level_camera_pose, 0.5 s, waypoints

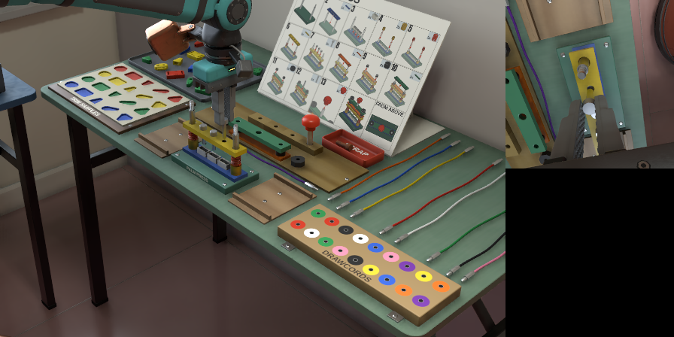R -51 681 1302, 0 100 0, -74 0 -67, 13. Base. Camera 811, 0 52 85, 100 -1 0
R487670576500600500426500433013 B500500500

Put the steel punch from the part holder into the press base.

R487672575500600500426500433006
